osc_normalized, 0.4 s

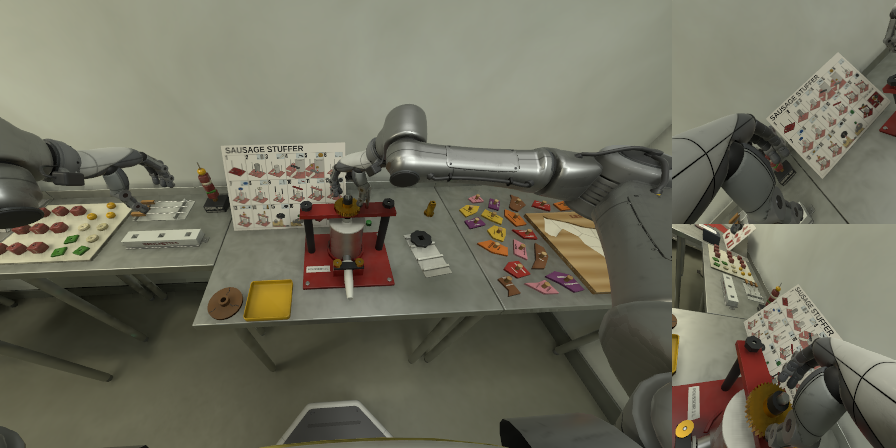R 612 -62 244, 0 2 -100, 70 71 1, 56, tips 13 15 134, 25 87 136, 7 87 135, -11 43 71. L 558 379 314, 17 -5 -98, -95 26 -17, 60, tips 12 -13 134, 25 -89 135, 7 -89 136, -11 -90 132. Base. Head -3 46. Camera 136 -3 637, 69 -4 -72, -5 -100 0

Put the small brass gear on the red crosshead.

[0.072, -0.146, 0.383, -0.002, -0.009, -0.036, -0.07, 0.000, 0.000, 0.000, 0.000, 0.000, 0.000, 0.000, 0.000, 0.000, 0.000, 0.000, 0.000, 0.000, 0.002, 0.000, 0.000, 0.000, 0.000, -0.16, 0.000, 0.000, 0.000, 0.000, 0.000, 0.000, 0.000, 0.000, 0.000, 0.000, 0.000, 0.000, 0.000, 0.000, 0.000, 0.000, 0.000]
